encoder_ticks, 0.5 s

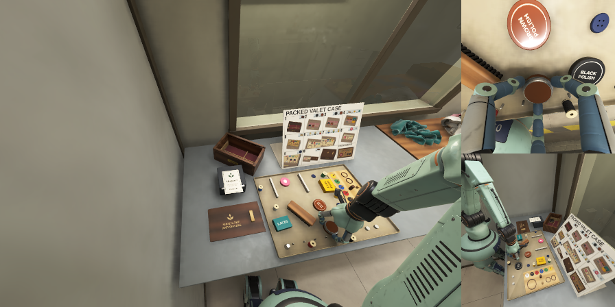R joints 29 18 136 13 20 76, 269 -163 21, 0 1 -100, -45 -89 0, 50, tips 0 -33 147, 28 16 147, -29 17 147. Torso joints 268. Base. Camera 51 217 665, 66 6 -75, 9 -100 0
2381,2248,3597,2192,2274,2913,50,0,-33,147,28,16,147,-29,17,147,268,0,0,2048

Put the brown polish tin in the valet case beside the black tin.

2382,2196,3593,2166,2328,2941,33,0,-24,145,19,11,144,-18,11,144,268,0,0,2048
